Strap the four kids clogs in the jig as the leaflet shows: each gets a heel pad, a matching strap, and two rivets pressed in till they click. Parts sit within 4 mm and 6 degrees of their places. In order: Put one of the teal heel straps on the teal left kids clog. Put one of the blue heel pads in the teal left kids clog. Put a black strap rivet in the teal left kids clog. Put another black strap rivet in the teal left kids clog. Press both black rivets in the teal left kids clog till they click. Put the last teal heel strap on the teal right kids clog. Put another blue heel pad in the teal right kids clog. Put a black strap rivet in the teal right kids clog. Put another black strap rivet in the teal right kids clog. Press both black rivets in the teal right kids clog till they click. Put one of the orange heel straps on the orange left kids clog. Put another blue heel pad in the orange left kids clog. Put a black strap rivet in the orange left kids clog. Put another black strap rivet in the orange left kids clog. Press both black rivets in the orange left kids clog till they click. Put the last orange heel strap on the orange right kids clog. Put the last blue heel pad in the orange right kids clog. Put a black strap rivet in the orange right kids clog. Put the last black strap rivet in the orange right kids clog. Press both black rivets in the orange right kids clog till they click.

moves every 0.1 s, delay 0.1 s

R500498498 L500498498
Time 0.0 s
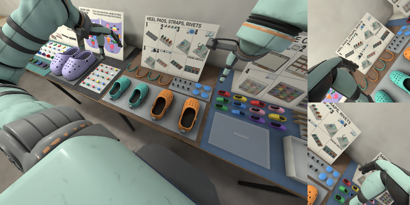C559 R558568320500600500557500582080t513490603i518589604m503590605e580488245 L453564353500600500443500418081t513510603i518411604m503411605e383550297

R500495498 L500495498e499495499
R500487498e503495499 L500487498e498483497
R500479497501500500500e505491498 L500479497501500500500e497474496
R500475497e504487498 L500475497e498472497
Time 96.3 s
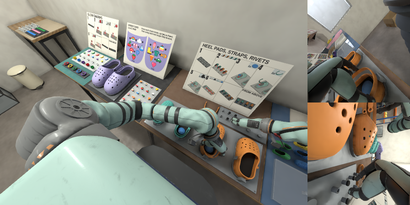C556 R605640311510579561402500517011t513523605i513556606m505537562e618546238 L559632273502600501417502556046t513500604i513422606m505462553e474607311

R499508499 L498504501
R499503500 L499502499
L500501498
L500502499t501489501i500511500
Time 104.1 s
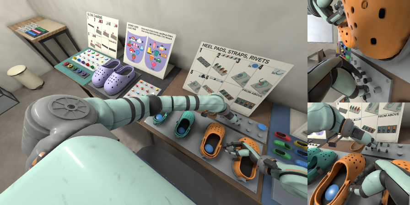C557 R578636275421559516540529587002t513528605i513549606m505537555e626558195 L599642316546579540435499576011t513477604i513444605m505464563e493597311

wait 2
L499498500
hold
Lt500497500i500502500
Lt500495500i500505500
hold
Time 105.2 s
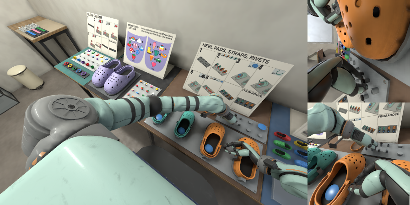C556 R578635275421559516540529587002t513528605i513549606m505537555e626558195 L599643315546579540435500576003t513472605i513450606m505464563e493597310

Lt501495498i501506497m500500498
L498497500m500500497
L498491499498498500500t501493498i501506498
L498485499496497500500m500500497
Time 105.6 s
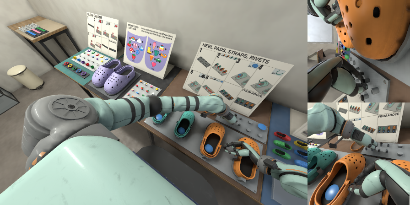C557 R578636275421559516540529587002t513528605i513549606m505537555e626558195 L598642316546579540435500576002t513472604i514451605m505463561e492597311

L497480500493494501500t500494499m500500497
L496477500490491502500
L496477500488490502500m500500497
Rt502507498 L496477500487489502500
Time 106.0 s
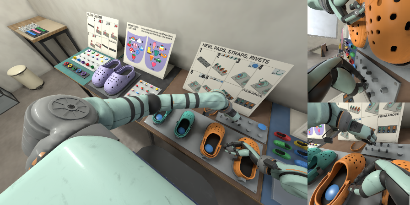C557 R578635275421559516540529587002t513528605i513549606m505537555e626558195 L597634315540585535427507568002t513472604i514451605m505463557e491596313

L495478500487489502500
L494480499487489502500e497494507
L492483498487489502500e495492511
L489485497487489502500e493493512
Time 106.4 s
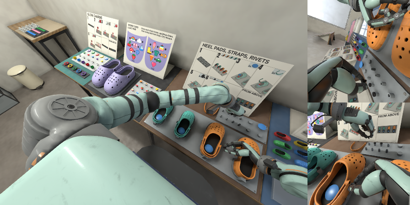C556 R578636275421559516540529587002t514528605i513549606m505537555e626558195 L596627315533591524417516554002t513471604i514451605m505463556e490595315

L487487496486489502500e491498508
L486490494486489503500
L484493493487489503500
L482494493487489502500
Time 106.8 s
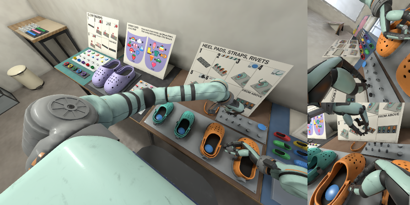C556 R578636275421559516540529587002t514528605i513549606m505537555e626558195 L590622312526596508408522532002t513471604i514451605m505463556e485595318

L481495492486489502500
L481496492487489503500
L481496493487489503500e485506502
L481496492486489502500e484506502
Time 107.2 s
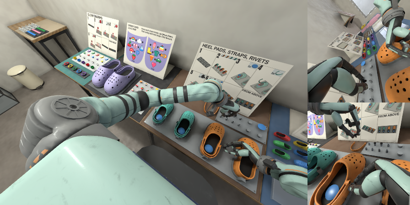C556 R578636275421559516540529587002t514528605i513549606m505537555e626558195 L582620308522597493403523510002t513471604i514451605m505463556e478599318

L481497492486489502500
Rt499506498i501492497 L481496492487489503500t502494498m500499499
L481496492487489503500
L481497492487489502500
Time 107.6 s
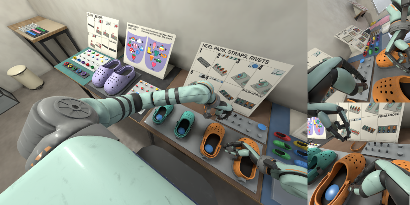C556 R578636275421559516540529587002t513528605i513548606m505537555e626558195 L574619304521595476403519489002t513471604i514451605m505463555e470603317

L481497492487489502500
L481497492486490503500
L480497492486489503500
L480497492487489502500
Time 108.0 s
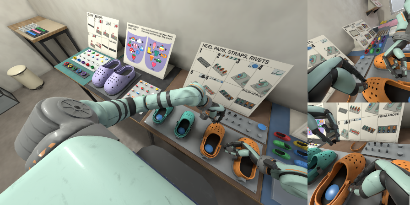C556 R578636275421559516540529587002t512527605i513548605m505537555e626558195 L567618301523590463405512471002t514471604i514451605m505462555e465606315

L481497491487489502500
Rt502508498i501494498 L482497491487489503500
L483500492487489503500
L485503493487489502500
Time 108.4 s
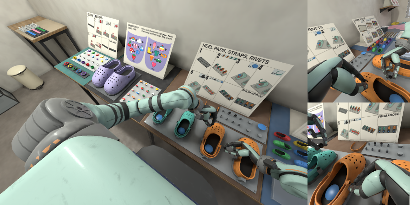C556 R578636275421559516540529587002t513528605i513548605m505537555e627558195 L558617296528581448413500451002t514471604i514451605m505462555e456611310

L488506494486489502500
L491509494486489503500
L494514494487490503500
L496518495487490502500e493512477
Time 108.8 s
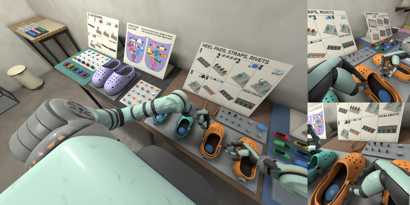C556 R578636275421559516540529587002t513528605i513548605m505537555e627558195 L554620294535571439421486440002t514471604i514451605m505462555e451615305

L498524495488490502500t499494499
L499528496490491502500
L499524498494494501500
L499518499
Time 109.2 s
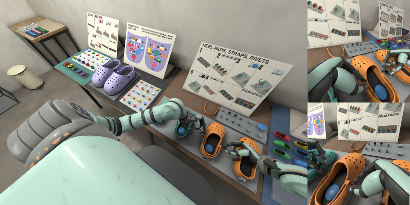C556 R578636275421559516540529587002t513528605i513548605m505537555e627558195 L554630292542560432432472433002t513471605i514451605m505462555e448619295

L499510499
hold
hold
hold
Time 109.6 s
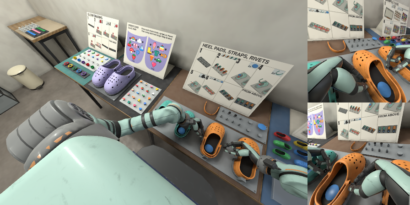C556 R578636275421559516540529587002t513528605i513548605m505537555e627558195 L554635291543559432433471432002t513471605i514451605m505462555e447620292

R497501500500501499500 L499502500
R496503501 L500505500500501500500
R496502501500501499500t500507498 L501503499
R496501501 L501500499
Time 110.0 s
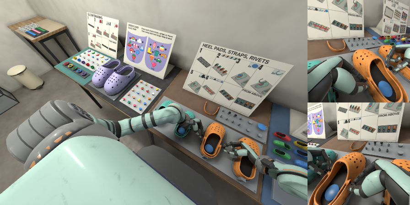C556 R577637275422560517542529586002t513528605i513548605m505537555e626562193 L554637291543559432432471432002t513471605i514451605m505462555e448620292

R496500501 L501499498
R496499501 L501499497
R496498501 L501499497
R496498501 L501499498t501494498
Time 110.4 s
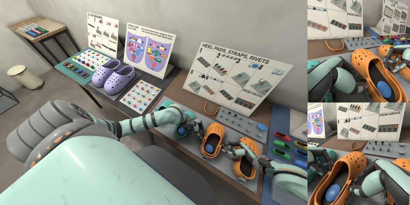C556 R576637276422560517542529586002t513528605i513548605m505537555e625564192 L555637290543559432432471432002t513471605i513451605m505462555e448620291

L501499498
R496499501
hold
Lt502495498i500504499
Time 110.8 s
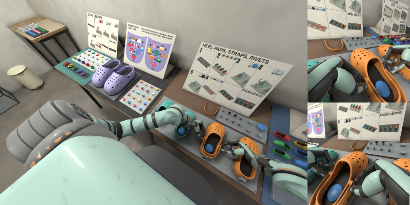C556 R576637276422560517542529586002t512528604i513549606m505537555e625565192 L556637290543559432432471432002t512471604i513451605m505462555e449621291

Lm500501501
Lt502496499
Rt501505499i501495499 Lt501497499i500503499
Rt500502500i500498500 Lt500499500i500501500m500499500
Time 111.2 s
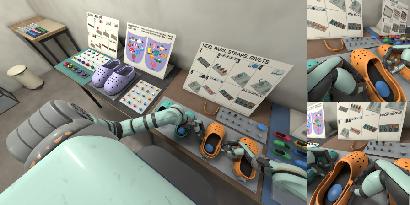C556 R575637276422560517542529586002t512528604i513549606m505537555e625565192 L555637290543559432432471432002t513471604i513450605m505463556e449620291

Rt500499500i500501500 Lt500501500i500499500m500499499
Rt500498500 Li500499500
Rt500498500i500502500 Lt500502500i500498500
Rt500497500i499502500 Lt500503500i500497500
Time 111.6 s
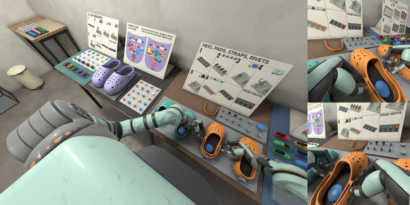C556 R575637276422560517542529586005t512526605i513550606m505537555e625565192 L556637290543559432432471432005t512473604i513449606m505462555e449621291

Rt500494500i499506500m500500501 Lt500505500i499496500
Rt501496500m500500504 Lt501503500i500497500m500500501
Rt501498500 Li500498500m500502503
Rm500500503 Lt500501500m500500503
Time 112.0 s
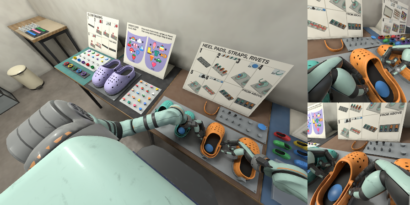C556 R575637276422560517542529586012t512522605i512555606m505537558e625565192 L556637290543559432432471432010t513477604i513445606m506463556e449621291

Rm500501503 Lt500501500i500499500m500500502
Rm500500502 Lm500500502
R499498499 Lm500500502
R501498497i500500499m500500502 L497498501
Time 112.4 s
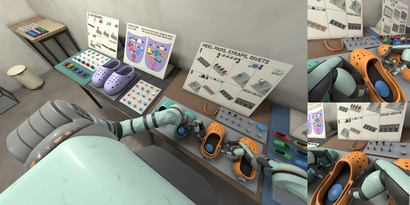C556 R575637276422560517542529586012t512522605i512556606m506537560e625565192 L556637290543559432432471432011t513477604i513444605m506463558e449621291

R503499495 L494498502m500500502
R502499493 L491499500
R499498491 L490498497m500500502
R498495490 L490495496
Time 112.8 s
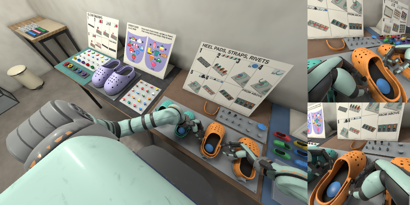C556 R576637273422560518542529586012t512522605i512556605m506537562e625563190 L553637290543559432432471432011t513477604i513444606m506463561e446620291

R497494490 L491494496
R496495495 L496495497m500500501
R496497500 L500498498
R496499502 L502499498
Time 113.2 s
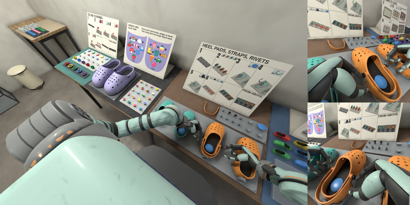C556 R576636271422561518542529586012t512522605i512556605m506537562e625563188 L551636289543559432433471432011t513477604i513444606m506463562e444620291

R496499502 L502499498
R495498502i500501501 L502498497
R495498502 L502498497
R495498502 L502498497i500498500
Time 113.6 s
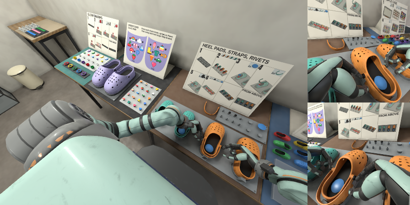C556 R575636272423561518542529586011t512522605i513554605m506537562e625564187 L552636288543560432433471432010t513477604i513446605m506463562e445621290

Li500496500
R497499500i500504501 L500499498i500496501
R499499498 L497499499i500495501
R502499496i500504501 L494498502
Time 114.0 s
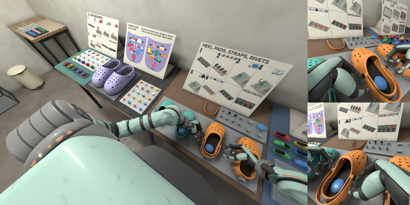C556 R575636272422561518542529586012t512522605i513556605m506537562e625563187 L551636288543559432433471432011t513477604i513444605m506463562e445620290

R505499496 L493498504i500497501
R504499497i500499500 L495499503i500501500
hold
R499498499
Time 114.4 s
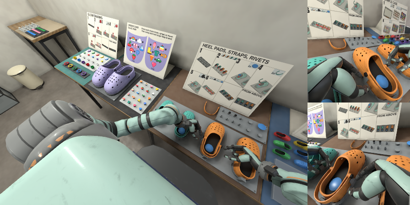C556 R577636270422560518542529586012t512522605i513557606m506537562e625561188 L550636290543559432433471432012t513477604i513443605m506463562e443620291

hold
R499497499t500499500i500501500 L498497500t500504500i500497500
R500489499t500493500i500507500 L496488501501501500500t500509500i500491500
R502479498500500499500t500488500i500512500 L495478503502503500500t500514500i500486500
R505470500500499495500 L497472504505507499500t500517500i500483500
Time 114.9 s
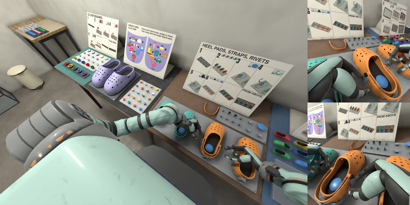C556 R578633270422561518542529586017t512519605i513560606m506537562e626557187 L549632290542560432432471433020t512483604i513438605m506463562e443619294

R509465504500498490500 L500470504508512498500t500519500i500482500
R520473510500497486500 L503475506510514498500t500515500i500486500
R530485517499496484500 L507482509510515498500t500510500
R537493520499496484500 L510489513510515498500e517487522
